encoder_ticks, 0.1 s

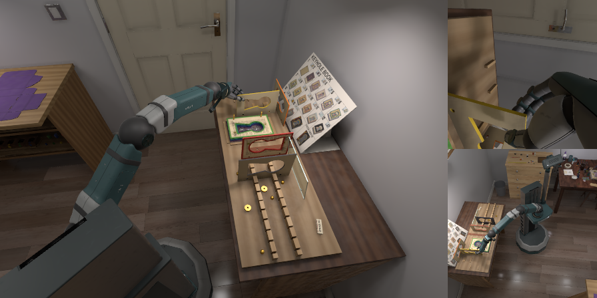R joints 82 48 58 12 -63, 146 -815 148, -46 -64 -62, 80 -60 3, 22, tips 15 28 125, 24 65 126, 6 65 125. Torso joints 486. Base. Camera -395 -129 811, 44 -45 -77, -73 -68 -2
2985,2593,2712,2185,1331,22,15,28,125,24,65,126,6,65,125,486,0,0,2048

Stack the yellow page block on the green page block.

2985,2596,2716,2179,1331,22,15,29,125,24,65,126,6,64,126,486,0,0,2048
